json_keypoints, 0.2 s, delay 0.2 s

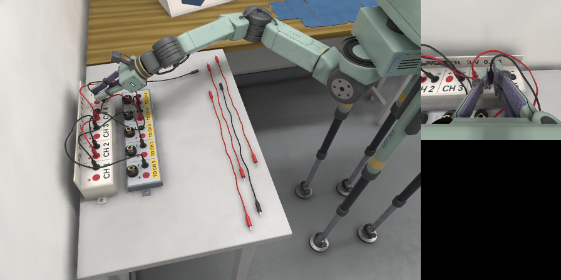R 968 -50 115, 86 3 -50, 4 -100 1, 10. Base. Camera 728 667 772, -7 -61 -79, -99 12 0
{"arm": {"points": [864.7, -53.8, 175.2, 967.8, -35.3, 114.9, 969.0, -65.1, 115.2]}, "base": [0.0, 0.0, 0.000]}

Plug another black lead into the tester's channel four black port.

{"arm": {"points": [898.1, -48.1, 160.3, 1002.4, -25.5, 103.8, 1004.7, -52.8, 103.8]}, "base": [0.0, 0.1, 0.000]}
